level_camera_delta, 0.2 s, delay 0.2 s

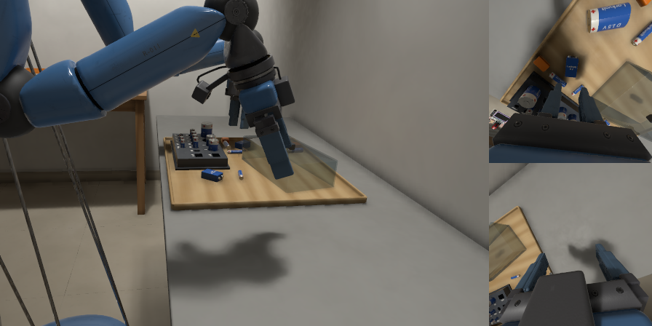R 71 183 591, 41 91 8, -7 12 -99, 94. L 1 257 1107, -7 99 -9, 73 -1 -68, 34. Base. Camera 1121, 2 32 95, 100 -7 0

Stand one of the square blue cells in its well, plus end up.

R500500500 L528515536482494517500 B500500500
